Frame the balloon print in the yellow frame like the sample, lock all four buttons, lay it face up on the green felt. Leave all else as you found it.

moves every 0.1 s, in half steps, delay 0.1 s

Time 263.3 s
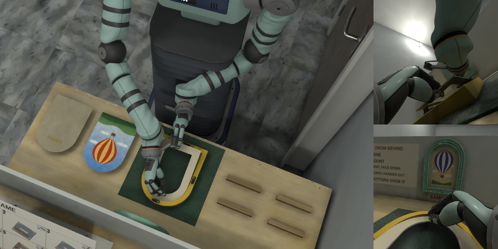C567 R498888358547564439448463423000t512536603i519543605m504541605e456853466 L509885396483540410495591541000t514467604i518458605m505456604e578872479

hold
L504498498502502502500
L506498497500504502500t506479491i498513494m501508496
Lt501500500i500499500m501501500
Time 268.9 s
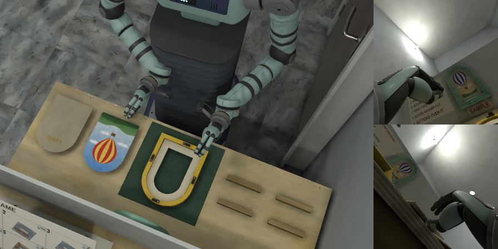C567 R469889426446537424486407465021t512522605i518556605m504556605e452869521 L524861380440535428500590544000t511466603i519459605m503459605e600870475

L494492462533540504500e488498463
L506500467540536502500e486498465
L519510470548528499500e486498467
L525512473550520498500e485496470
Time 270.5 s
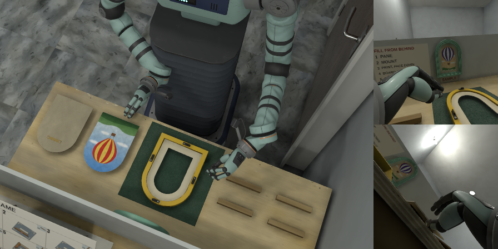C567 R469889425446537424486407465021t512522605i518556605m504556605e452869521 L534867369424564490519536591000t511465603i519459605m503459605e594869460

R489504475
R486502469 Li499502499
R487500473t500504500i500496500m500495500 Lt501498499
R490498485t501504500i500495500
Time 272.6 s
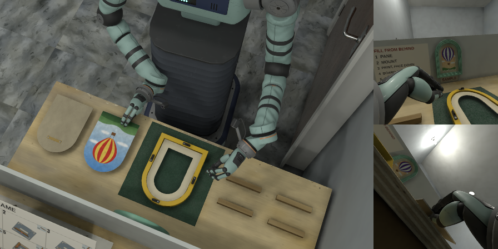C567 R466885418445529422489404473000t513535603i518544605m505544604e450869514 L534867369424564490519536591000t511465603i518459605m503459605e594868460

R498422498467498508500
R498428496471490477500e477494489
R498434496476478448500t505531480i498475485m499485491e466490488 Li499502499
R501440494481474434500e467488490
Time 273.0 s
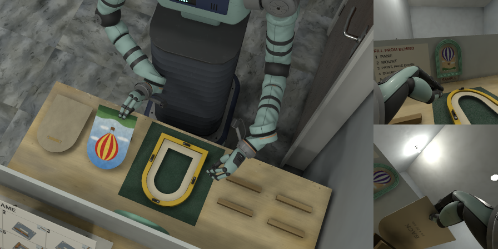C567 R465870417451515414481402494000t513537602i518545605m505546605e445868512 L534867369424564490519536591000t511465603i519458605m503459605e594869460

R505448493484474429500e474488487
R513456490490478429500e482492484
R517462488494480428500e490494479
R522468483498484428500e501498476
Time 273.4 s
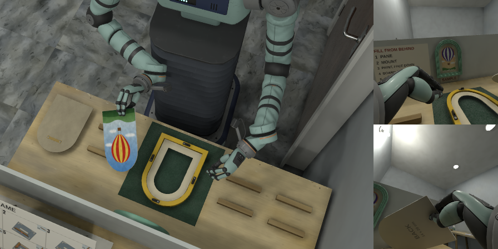C567 R468860414479526406433426494000t512537602i518545605m505546605e441866509 L534867369424564490519536591000t511465603i518458605m503459605e594869460

R528474483504488427500e513502472
R534480482506494427500
R538486480508498427500t506530481m499484490
R542492479512504426500
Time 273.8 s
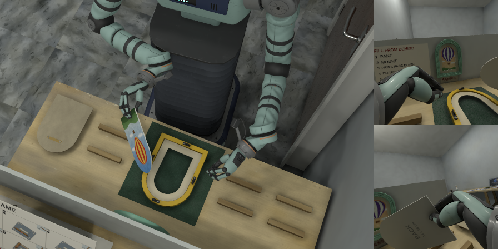C567 R476855409504533406404475487000t512537602i518545605m505546605e447867502 L534867369424564490519536591000t511465603i518458605m503459605e594869460

R544496479514510426500e559506451
R548500481512518426500e534490428
R550504480510522428500e514476414
R548510481510526430500e515472420
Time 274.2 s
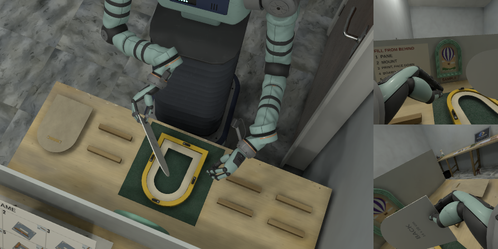C567 R487855404515536408405532497000t513537602i518545605m505546605e456866488 L534867369424564490519536591000t511465603i518458605m503459605e594869460

R546512483509532433500e540484447
R547512485507536435500
R545516487503538435500e556496482
R541518489499540436500e523488475
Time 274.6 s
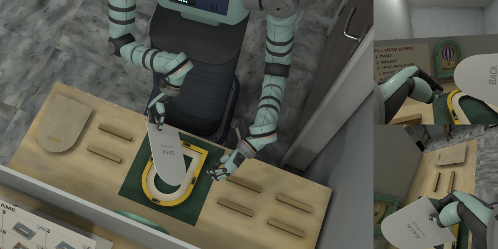C567 R497859400509534406436574521000t513537602i518545605m505546605e467863480 L534867368424564490519536591000t511465603i518458605m503459605e594869460

R537520490497542438500e507486473
R533522490493544440500e506490483
R529524493490544443500e508496495
R526532495491538453500e509504507
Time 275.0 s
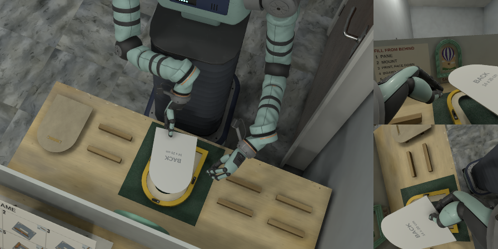C567 R505864397492530405486594531000t513537602i518545605m505546605e469861476 L534867368424564490519536591000t511465603i518458605m503459605e594869460

R520536498492528467500e507508511
R510522499496514482500m500483489e503504508
R502506502e500500504
Rt506529482e498500502
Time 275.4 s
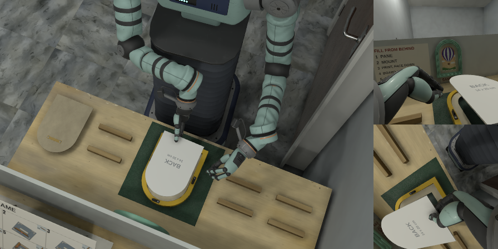C567 R508870396481529406512596527000t513537602i518545605m504545605e470862477 L534867369424564490519536591000t511465603i518458605m503459605e594868460

hold
Ri498474484m501485491
Li500502500
R498496500
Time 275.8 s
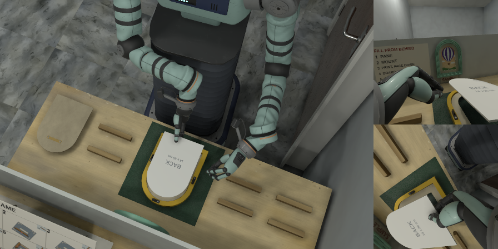C567 R508871396482529406511595527000t513537603i518545605m504545605e470862477 L534867369424564490519536591000t511465603i518458605m503459605e594869460

hold
R498496502
hold
Rm500484490
hold
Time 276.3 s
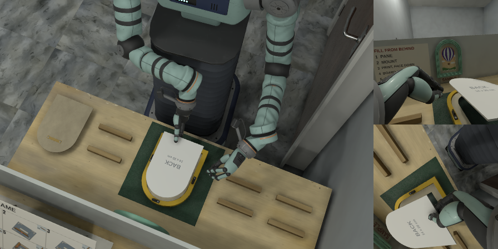C567 R508870396482529406511596527000t514537603i518545605m504545605e470862477 L534867369424564490519536591000t511465603i518459605m503459605e594869460

R498502504504500500500 L477500495e498496484
R499514506512498503500 L437506477e493488458
R498522504519498504500 L412512466e478484444
R498524502521498504500e498488478 L403518465e465482443
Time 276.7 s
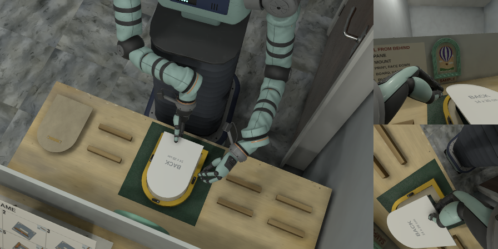C567 R508874396482537409509593535000t514536603i518545605m504544605e470861476 L523869364424564491519536591000t511465603i518459605m503459605e592866453

R498524502517498504500e492488479 L402524471e462480446
R498522502508498503500e491492489 L405532476t501499500e466476445
R500520504e496498498 L414544486e467476453
R500518502502500500500 L427556496t501498499e468478463
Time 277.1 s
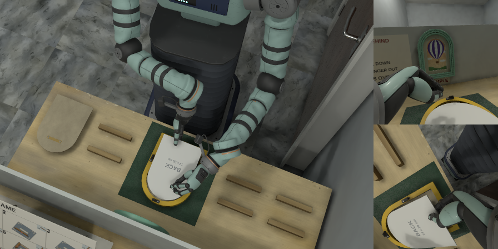C567 R508880396482543412507590543000t514536603i518545605m504544605e468860473 L502877358424564491519536591000t511466603i518459605m503459605e584861442

R498516500504500498500 L450556504e475484473
R498516502 L478544502
R500512504 L496528502
R500504502
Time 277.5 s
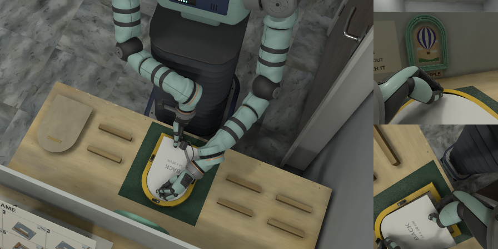C567 R508884397483545412508589544000t514537603i518545605m504544605e469861475 L496887358424564490519536591000t511466603i518459605m503459605e581859438

R500498502502500500500 Li500501500m500502500
R500498500
hold
Rt504529483
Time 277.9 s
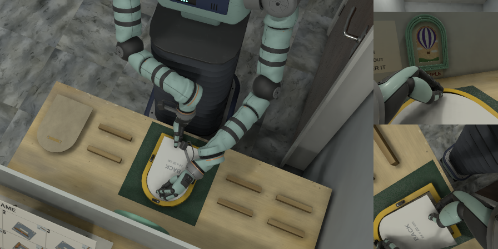C567 R508884397483546413508589545000t513536603i518545605m504545605e470860474 L496887358424564490519537591000t511466603i518459605m503459605e581859437

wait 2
Rt503523488i498480489m500488493
Rt501508497i499493497m500496498
Rt500499500i500501500m499500500 Li500502499
Ri500501500m498501500 Lt501498500
Rt500498500i500501500m499501500 Li500501500m500501499
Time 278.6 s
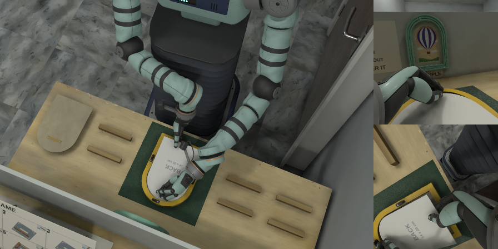C567 R508884397483546413508589545000t513535603i518547606m504547606e470860474 L496887358424564490519537591000t511466603i519459605m503459605e581859437

Rt500498500i500501499m500501499
Rt500494500i500504499m500505499
Rt500493501i500505499m499505499
Rm499505500 Li499502499
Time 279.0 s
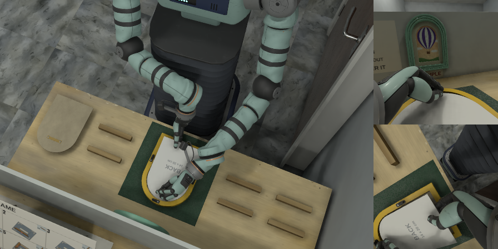C567 R508884396483546413508589545008t513530603i518551605m504550605e470860474 L496887358424564490519537591000t512465603i519458605m503459605e581859437

Ri500502500m499505500
R500500504i500500501
R506500513m499505501 L500506502
R511500527
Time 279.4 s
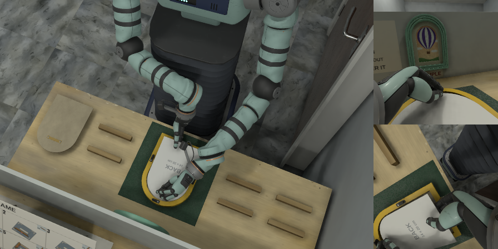C567 R509884398483546413508589545012t513527604i518553605m503551604e470861475 L496887358424564490519537591000t512465603i518458605m503459604e581859437

R514498535m500505502 L500508500
R510494535496504498500t500496500i500503499m500509501
R491476531481516488500t500494500i500504499
R469462526463528478500i500504500m500502500e483530566 L500502502
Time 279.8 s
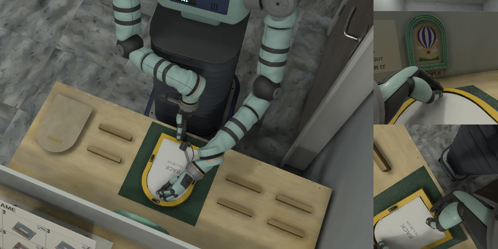C567 R510882405480541411514591539020t513524604i518555605m503559605e469864481 L496888357424564490519537591000t512465603i518458605m503460604e581858437

R455466527455540473500m500498500e478530577 L509480505
R445476530453546473500e479528583 L519456508t501498499
R436482535449548480500e482524589 L529444511t501497500i499503499
R428486540448548488500e484516590 L538446514
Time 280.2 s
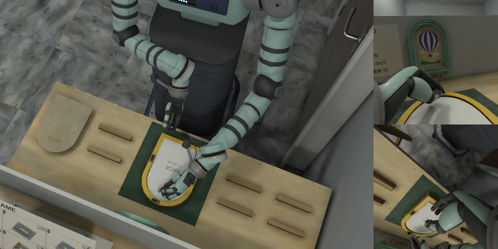C567 R497875411455515412537593497023t513521604i518557605m503557605e464870499 L500881358424564490519536591000t512465603i518458605m503459605e584861440

R420490541452542505500e481508581 L542452515
R416496542458534525500e475504567 L548458517t501498499i500502499
R418500541471524546500e472500555 L552466516
R422502539483518562500 L554472516
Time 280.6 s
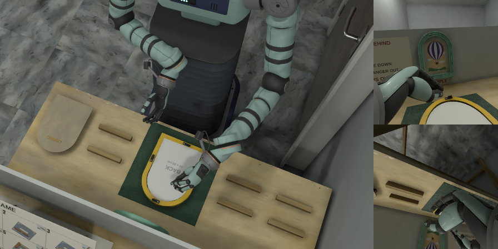C567 R478873420436480426517591461023t513521604i518557605m503557605e459871514 L510872362424564490519536591000t512465604i518458605m503459605e593862444

R429504534494512571500 L558476516
R437504531504510574500 L560480517
R443504529510508573500 L559484520
R447504526514506571500 L556488518
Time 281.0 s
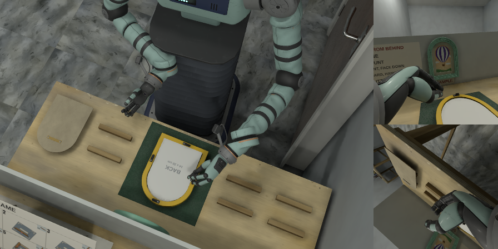C567 R464873427451449429465586462023t513521604i518557605m503557605e453870522 L523867365424564490519536591000t512465603i518458605m503459605e605862448

R450504524516506571500 L556492518
R452504523518508570500 L550496517
R454502523522510568500 L529498511
R456502523523510566500 L510498503
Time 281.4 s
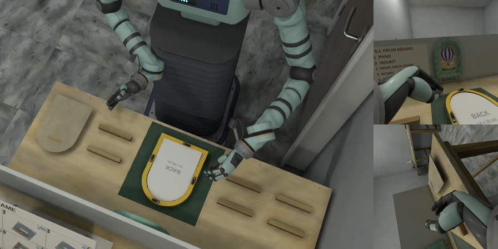C567 R455874431478440423423559476023t513521604i518557605m503557605e448868528 L534867368424564490519536591000t512465603i518458605m503459605e614860452

R456502521523508566500
R456502521525510566500
R456502521527512565500
R458500523527512565500e468482524
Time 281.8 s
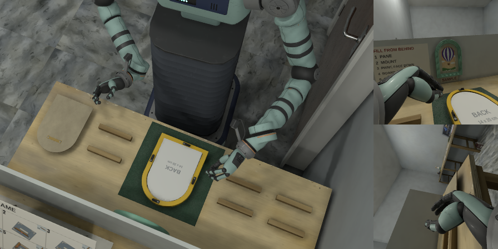C567 R445875435501452412402516491023t513521604i518557605m503557605e442864534 L534867368424564490519536591000t512465603i518458605m503459605e615859451

R460500523527512565500
R462500520529512563500
R462502520529512563500
R462504520529514563500
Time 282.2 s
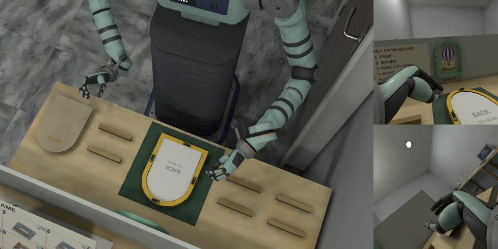C567 R437877440511477403406467497023t513521604i518557605m503557605e436859540 L534867368424564490519536591000t512465603i518458605m503459605e615860451

R462504518531514563500
R464506518533514563500
R466508518533514563500
R466510518533512563500
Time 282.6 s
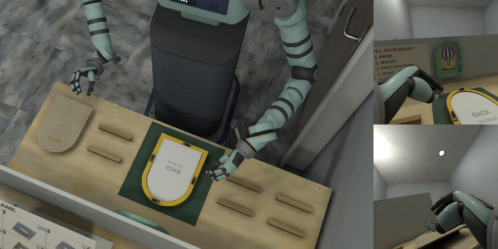C567 R429880443504506400432427493023t513521604i518557605m503557605e432854546 L534867368424564490519536591000t512465603i518458605m503459605e615860451

R468514516533510561500
R471518513533510561500e484478516 Lt501497500i499503499
R477526509535510562500e487484511
R482530504535508557500
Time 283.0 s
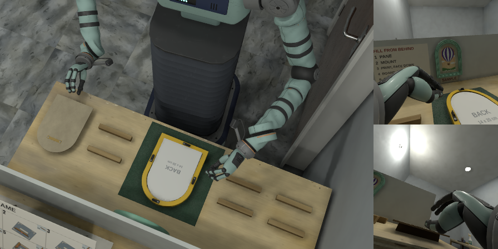C567 R421886446487530406472408474023t513521604i518557605m503557605e429850550 L534867368424564490519536591000t512465604i518458605m503459605e615860451

R490520503522504534500 Lt501498499i500503500
R498504502
hold
R502496502500500500500
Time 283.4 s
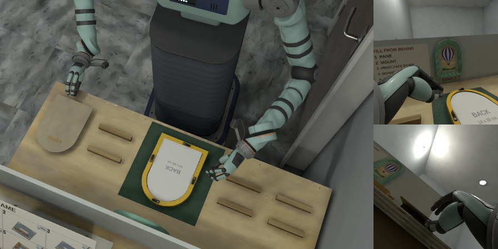C567 R420889446481537409486407465023t513521604i518557605m503557605e428849551 L534867368424564490519536591000t511466604i518459605m503459605e615860451

hold
Lt501499499i500499501
Lt510495499i502485503m500497502
Lt529484492i504460501m498473507
Lt538472481i505438489m499444502
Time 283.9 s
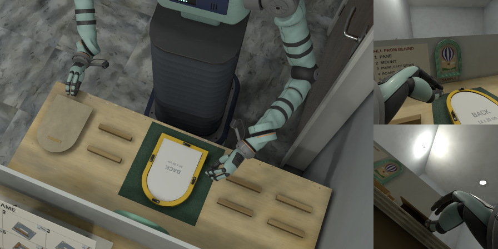C567 R420889446481537409486407465023t513521604i518557605m503557605e429849551 L534867368424564490519536591001t523461603i520443608m502452608e615860451

Lt530464470i503438476m501429486
Lt509460465i500461477m503439474
Lt499472473m502465478
Lt496487486m501491493
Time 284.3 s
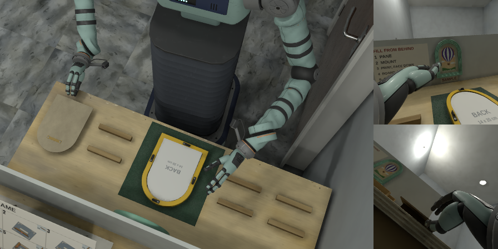C567 R420889446481537409486407465023t513521604i518557605m503557605e429849551 L534867368424564490519536591025t553417565i522383586m503376590e615860451

Lt498500501i497505505m500506505
Lt497513510i493530520m499539517
Lt490524513i492558523m500574501
Lt480534507i495563514m502576469
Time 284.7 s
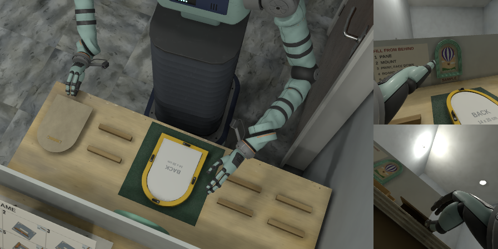C567 R420889446481537409486407465023t513521604i518557605m503557605e429849551 L534867368424564490519536591000t546426572i515410604m503416606e615860451

Lt473534497i499548502m502548461
Lt480526494i501524497
Lt488514495i501510498
Lt494507498i501505499m500501495
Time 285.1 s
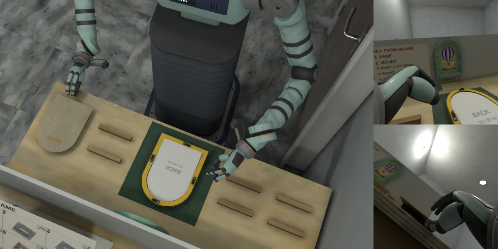C567 R420889446481537409486407465023t513521604i518557605m503557605e429849551 L534867368424564490519536591000t522460569i514456606m505464567e615860451

Lt497502499i500502499m501500496
Lt498501499i500502499m501500496e481512510
Lt499501499m500500498e466522518
Lt499501499i500499500e470518515
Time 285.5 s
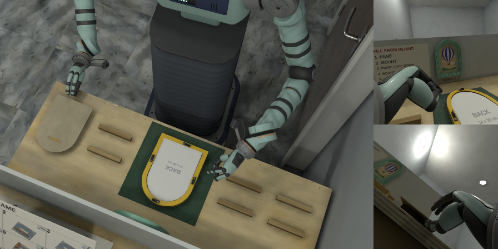C567 R420889446481537409486407465023t513521604i518557605m503557605e429849551 L534867368424564490519536591000t518463568i515461604m505464563e611862453

hold
Li500499501
hold
hold
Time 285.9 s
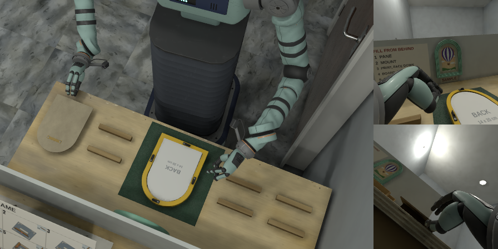C567 R420889446481537409486407465023t513521604i518557605m503557605e429849551 L534867368424564490519536591000t518463567i515461604m505464562e609863454

L469498532500502498500
L436498559497504494500
L425500569497504492500
L425504569497504492500
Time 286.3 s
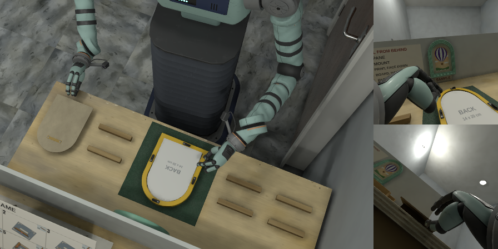C567 R420889446481537409486407465023t513521604i518557605m503557605e429849551 L522868378426567491522536590000t518463567i515460604m505464562e602867460

L427510567497504492500
L429514564497504492500e469510526
L431522564497504492500e491502509
L434534562497504492500e496502504
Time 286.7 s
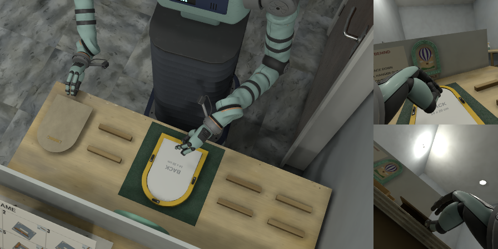C567 R420889446481537409485407465023t513521604i518557605m503557605e429849551 L506872393430571491527537589000t518463567i515460604m505464562e594870466

L444550553497506492500e498500498
L455560543497506492500e501498494
L473560527497504494500e500500498
L489552513498502496500e498502502
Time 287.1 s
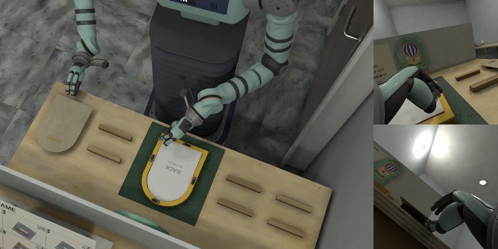C567 R420889446481537409485407465023t513521604i518557605m503557605e429849551 L496885402434575492532537587000t518463567i515460604m505464562e593870467

L502528504e504500500
L512506497e510498497
L513498494e509498495
L512498497e509498495
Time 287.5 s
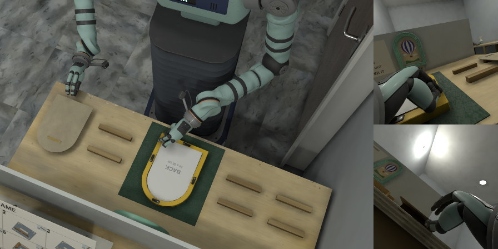C567 R420889446481537409485407465023t513521604i518557605m503557605e429849551 L497889402435575492532538587000t518463567i515460605m505464562e594870466

L510498497e506498497
L508492495e504498498
L520466484502500504500i499500500e515494486
L537438470503498508500e531490472
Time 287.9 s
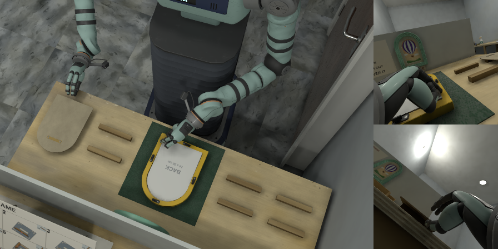C567 R420889446481537409485407465023t513521604i518557605m503557605e429849551 L499886400434575492532537587000t518463567i514460605m505464562e596869465

L553436454503496508500e546482461
L566448442503494508500e555474454
L573458435503494510500e561466455
L575464433503496510500
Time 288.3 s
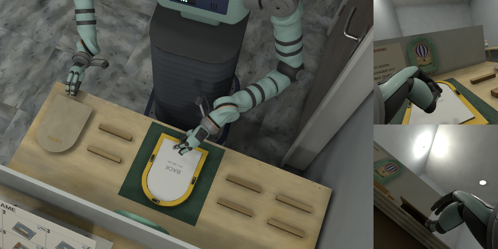C567 R420889446481537409486407465023t513521604i518557605m503557605e429849551 L512874388430571491526537589000t518463567i514460605m505464562e608864455

L575470433503496510500
L573472433503496510500
L573474435503494508500
L566478442503494508500
